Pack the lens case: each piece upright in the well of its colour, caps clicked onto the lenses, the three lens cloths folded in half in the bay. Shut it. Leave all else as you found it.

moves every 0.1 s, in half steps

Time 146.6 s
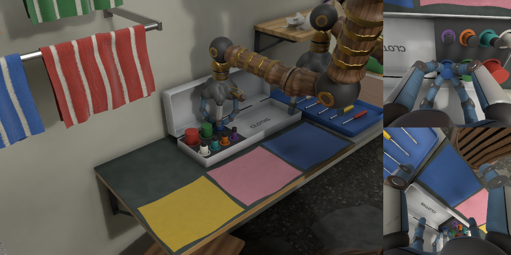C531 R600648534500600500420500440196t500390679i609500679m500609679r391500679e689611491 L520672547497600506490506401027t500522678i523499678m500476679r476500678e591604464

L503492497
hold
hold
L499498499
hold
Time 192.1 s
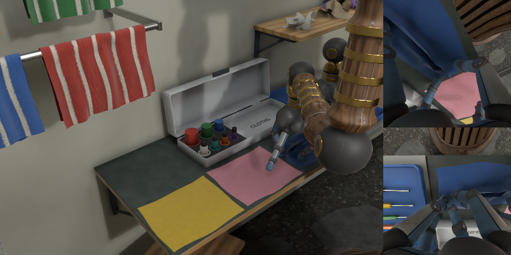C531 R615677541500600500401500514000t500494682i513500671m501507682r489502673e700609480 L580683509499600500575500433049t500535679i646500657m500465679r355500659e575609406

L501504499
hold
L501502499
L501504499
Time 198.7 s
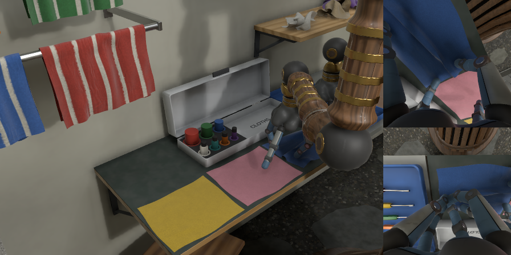C531 R615677541500600500401500514000t500494682i513500671m501507682r489502673e700609480 L577684513500600499574499433056t500537679i646500657m500461679r358500661e577610410

Lt500496500m500506500
Lt500497499m500504499
Lt500492497i496500504m500511496r499500499
Lt500498499i500500501m500503499r496500497
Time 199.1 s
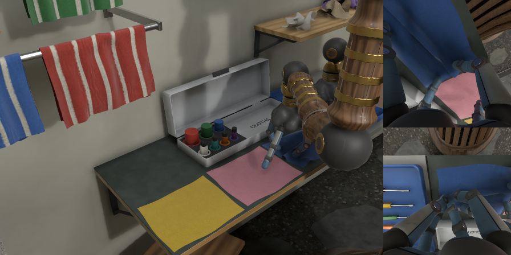C531 R615677541500600500401500514000t500494682i513500671m501507682r489502673e700609480 L577684513500600499574499433044t500531678i646500658m500468678r358500661e577610410

Lt500502501m500500501r495500496
Li501500499
Li501500499m500498501r498500498
Li502500498
L501498499
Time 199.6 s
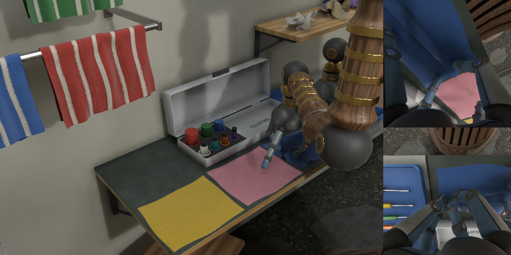C531 R615677541500600500401500514000t500494682i513500671m501507682r489502673e700609480 L577684513500600499574499433045t500533679i644500659m500468679r355500659e577610410

hold
hold
L500498500r497500497
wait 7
L503498500
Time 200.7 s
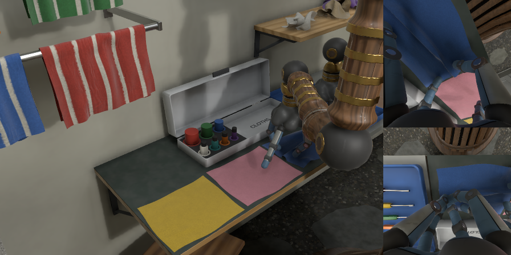C531 R615677541500600500401500514000t500494682i513500671m501507682r489502673e700609480 L577684513500600499574499433045t500533679i644500659m500468679r356500660e577610410

hold
hold
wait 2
L501498499501500501500
hold
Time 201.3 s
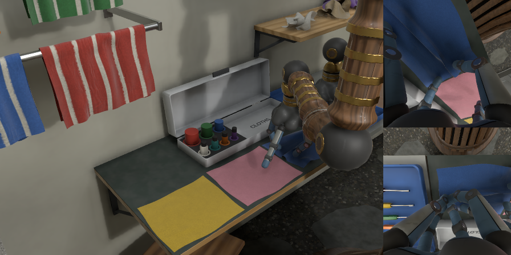C531 R615677541500600500401500514000t500494682i513500671m501507682r489502673e700609480 L577684514500600500574500433045t500533679i644500659m500468679r356500660e577610410

hold
hold
hold
hold
L499498499
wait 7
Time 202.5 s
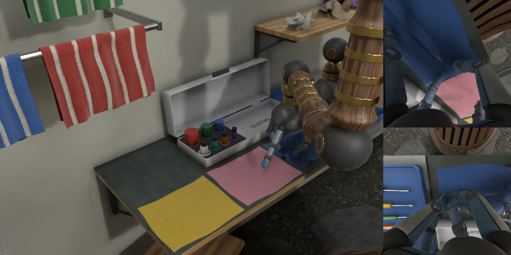C531 R615677541500600500401500514000t500494682i513500671m501507682r489502673e700609480 L577684514500600500574500433045t500533679i644500659m500468679r356500660e577610410

L500498500501500499500
hold
hold
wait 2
L503498500
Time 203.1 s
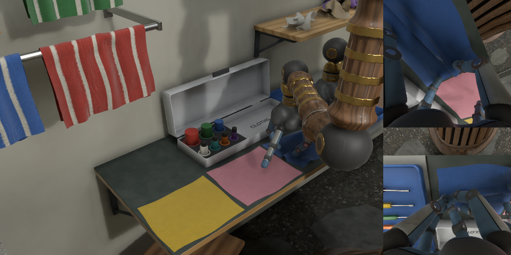C531 R615677541500600500401500514000t500494682i513500671m501507682r489502673e700609480 L576683514500600500574500433045t500533679i644500659m500468679r356500660e577610410

hold
hold
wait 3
L501502499
L501504499
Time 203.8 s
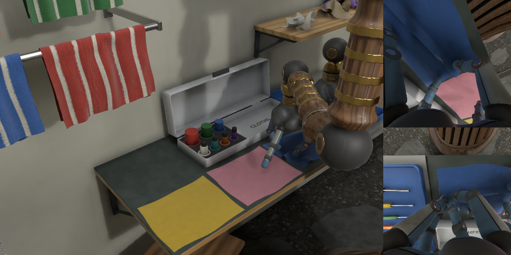C531 R615677541500600500401500514000t500494682i513500671m501507682r489502673e700609480 L577684514500600500574500433045t500533679i644500659m500468679r356500660e577610410

L501504499
L501504499
L501504499
L500504497
